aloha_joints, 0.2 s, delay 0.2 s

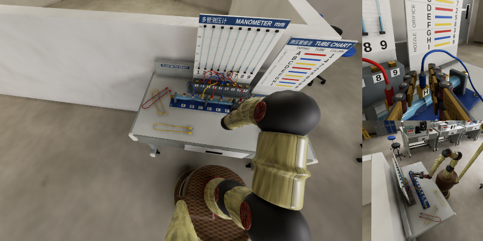R joints 6 -8 63 104 -142 66 -14, 602 -218 119, 75 -65 -13, -65 -76 2, 23. Torso joints 80. Base. Camera 43 196 755, 49 5 -87, 10 -100 0
[0.106, -0.145, 1.106, 1.812, -2.473, 1.150, -0.248, 0.18, 0.080, 0.000, 0.000, 0.000]

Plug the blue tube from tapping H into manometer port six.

[0.030, -0.316, 1.006, 1.990, -2.349, 1.063, -0.351, 0.23, 0.080, 0.000, 0.000, 0.000]
